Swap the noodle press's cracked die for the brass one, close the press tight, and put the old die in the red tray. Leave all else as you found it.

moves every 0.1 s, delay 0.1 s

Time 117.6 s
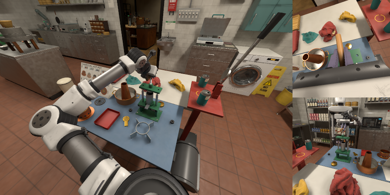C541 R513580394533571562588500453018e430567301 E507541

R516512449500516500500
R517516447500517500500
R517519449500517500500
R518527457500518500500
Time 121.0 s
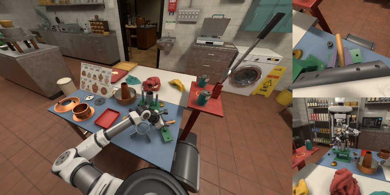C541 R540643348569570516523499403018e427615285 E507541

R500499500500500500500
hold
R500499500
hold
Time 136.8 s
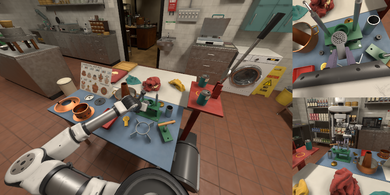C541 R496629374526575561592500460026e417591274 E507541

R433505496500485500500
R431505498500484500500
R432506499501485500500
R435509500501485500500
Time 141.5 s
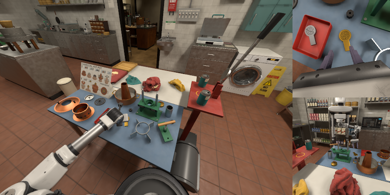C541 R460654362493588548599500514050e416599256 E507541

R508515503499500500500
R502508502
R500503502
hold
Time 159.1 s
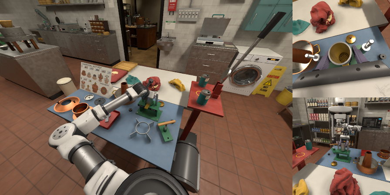C541 R511623399530571564590500457066e429591300 E507541

R490475476500500500484
R491473469500503500500
R495477464499507500500
R504487458499515501500
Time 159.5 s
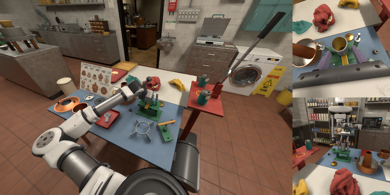C541 R508613389532571563589500455065e424587293 E507541

R513500453499523501500
R522514451498528501500
R527523451498530501500
R531529452498531501500
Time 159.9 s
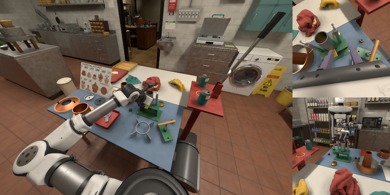C541 R512613373545572552575501434050e420589282 E507541

R532530452498532501500
R531530455498530502500
R528528460499526502500
R522523473499519501500
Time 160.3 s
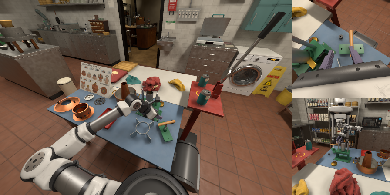C541 R525626352562574525537500407050e420597280 E507541

R516517485499511500500
R509511495499505501500
R505506499
R502502501500500500500
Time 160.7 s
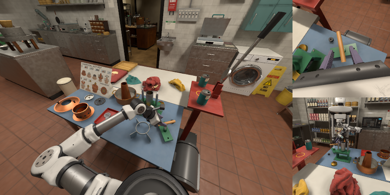C541 R531632346564575515523500403050e422601283 E507541

R501501500
R500500500
hold
hold
R502503501500500500484
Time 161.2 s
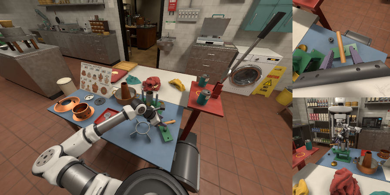C541 R531632346564575515523500403050e422602283 E507541

R506507502
R511513504
R515517505
R515519504
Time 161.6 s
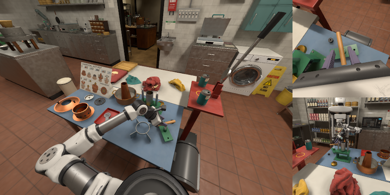C541 R534635347565575515523500403034e423603285 E507541

R514517504
R510512503
R506507501
R502502500
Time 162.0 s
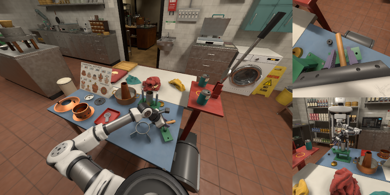C541 R539641348565575515523500403034e426606290 E507541

hold
hold
R500500500500500500474
hold
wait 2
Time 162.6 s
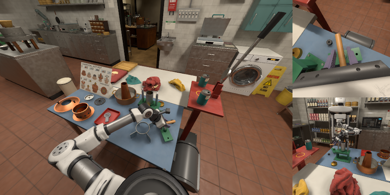C541 R540642348564575515523500403034e426606290 E507541

hold
hold
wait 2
R500494500
R500486500
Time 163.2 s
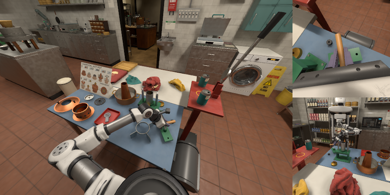C541 R540642348565575515523500403018e426606290 E507541

R498473502501498500500
R495461504501496500500
R489454510501491500500
R483452516500487499500
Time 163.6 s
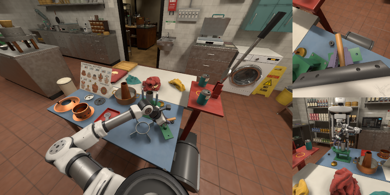C541 R539636349564575516525500403018e425601291 E507541

R477452521500482499500
R474450524500479500500
R473449524501478500500
R472450525501478500500
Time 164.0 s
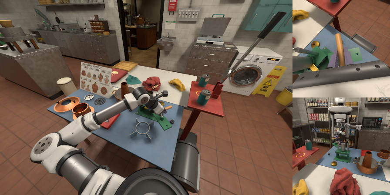C541 R531614357558575530547499412018e423589290 E507541

R470452526501479499500e498471495
R468454528501479499500
R466456528501478500500
R465459529500478500500
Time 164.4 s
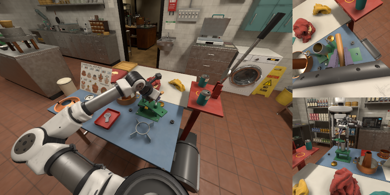C541 R519596367547575547571500429018e422577288 E507541

R468462528500480500500
R472469526501483500500
R483481522501488500500
R493491518501493500500
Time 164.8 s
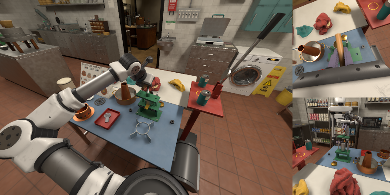C541 R506582379532575558588500452018e423565287 E507541

R500499513
R501501508
hold
hold
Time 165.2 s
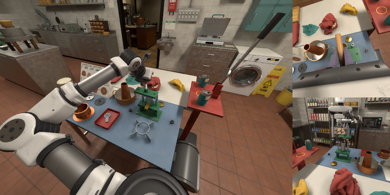C541 R504580385528575560590500457018e425562290 E507541

hold
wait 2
R502499504
R505499510
R509499519
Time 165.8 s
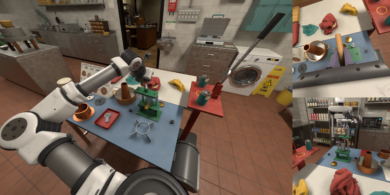C541 R505581386528575560590500457018e425563291 E507541

R512499526500500499500
R513500528
R511502524
R507503515
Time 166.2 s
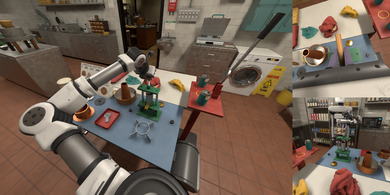C541 R510581396529575559590499457018e430562299 E507541

R503505507
R500507502
R500508500
R500506499
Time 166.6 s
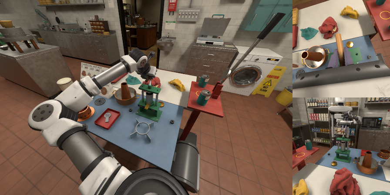C541 R511584399529575560590499457018e432563302 E507541

R500503499
hold
hold
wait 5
R499501499
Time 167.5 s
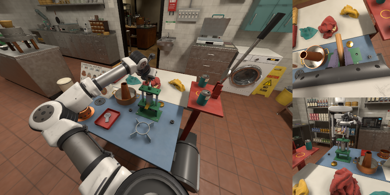C541 R511586399529575560590499457018e432564302 E507541

R500505499
R500510499
R500512499
R499510499
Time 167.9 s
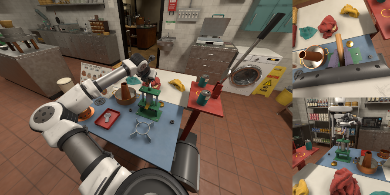C541 R511589399529575560590499457018e431565302 E507541

R498509500
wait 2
R497507501
R497505501
R497501501
R497497501
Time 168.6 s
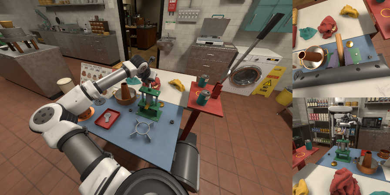C541 R512589399529574561590500457018e431566302 E507541

R497495501
R499492500
hold
R500497500500500500500
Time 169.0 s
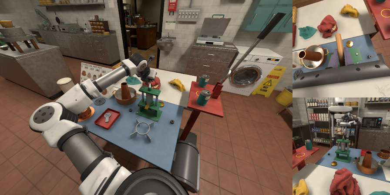C541 R511588399529575560590499457018e431565302 E507541

hold
hold
R500498499
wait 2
R500499499
R500501499
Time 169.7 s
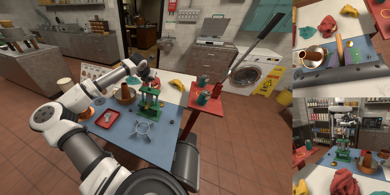C541 R511588399529575559590499457018e431565302 E507541

R500503499
R500504499
R500504499
R500504499
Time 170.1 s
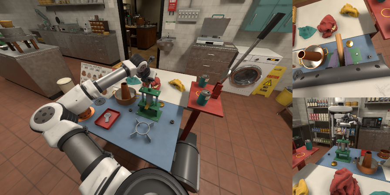C541 R511590399529575559590499457018e431566302 E507541

R500504500
R500504500
R500503499
hold
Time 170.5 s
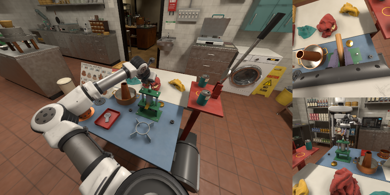C541 R511592399529575559590499457018e431567302 E507541

hold
R500499500
hold
hold
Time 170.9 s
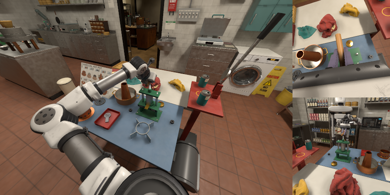C541 R511592399529575560590499457018e431567302 E507541

hold
hold
hold
R500500500500500500524
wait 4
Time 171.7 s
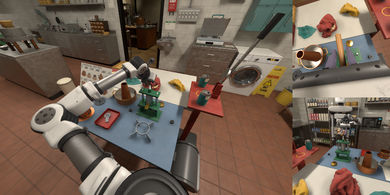C541 R511592399529575559590499457036e431567302 E507541

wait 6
R500501500
hold
hold
hold
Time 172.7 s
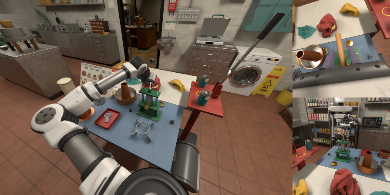C541 R511592399529575559590499457042e431567302 E507541

R498495496
R496489491
R491480484499502500500
R486474479498505501504
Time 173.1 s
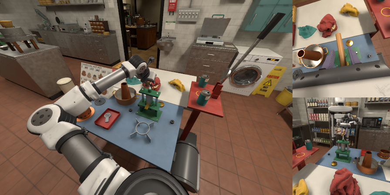C541 R510589397529575559590499457042e430566301 E507541

R477471476496513503500
R470475476494521505500
R465491481492530507500
R466510488491537509500
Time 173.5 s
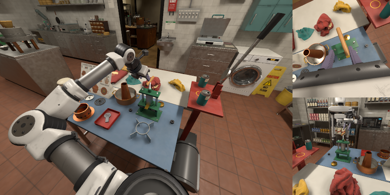C541 R500579388537580548580500440046e426564294 E507541

R472533498492540511500
R478550505493540512500
R481559509494539512500
R481560511495539513500
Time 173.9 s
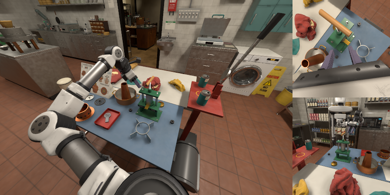C541 R490593387542589517537501407046e428571299 E507541

R480559511498538514500
R480558512500538514500
R478559513502539514500
R478559514504540514500
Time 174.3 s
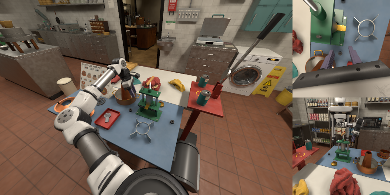C541 R482616392528596495485500401046e435578309 E507541

R478560515506540513500
R478559516507539512500
R479556516508536511500
R483550515508532509500
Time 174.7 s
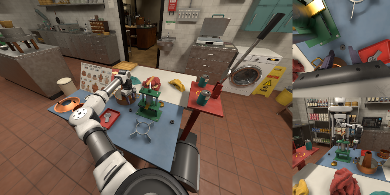C541 R473640398508599493435500424046e440584315 E507541

R488539511507523506500
R493529506504514503500
R497517503502506502500
R499510501501502501500
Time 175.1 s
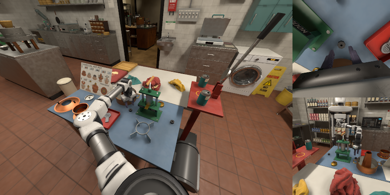C541 R468655402500600499416500445046e441590316 E507541

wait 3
R500500500
hold
hold
R500503500500500500496
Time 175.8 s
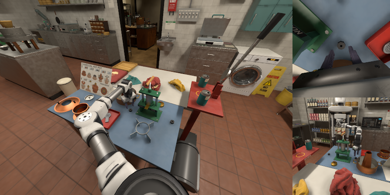C541 R468657402499600500416500446046e441591315 E507541

R500507500
R500513500
R500518500
R500520500
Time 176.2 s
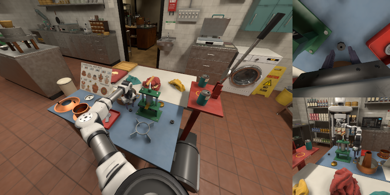C541 R468660402499600500416500446042e442593315 E507541

R500519500
R500513500
R500508500
hold
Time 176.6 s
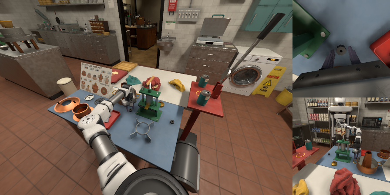C541 R468667402499600500416499446042e443596316 E507541

hold
R501500500500500500475
hold
hold
hold
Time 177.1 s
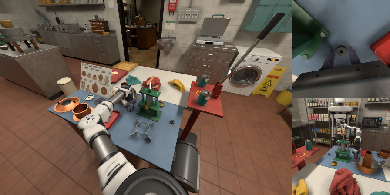C541 R469667402499600500416500446038e443596316 E507541

hold
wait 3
R500494500
R500487500
R500474500500497500500
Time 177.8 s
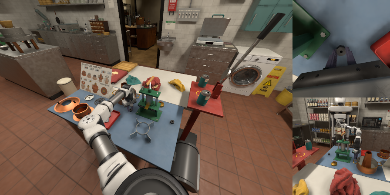C541 R469667402499600500416500446027e443596316 E507541

R501464500500491500500
R502455501500480500500e498482501
R504451500500469499500
R505448500500459499500
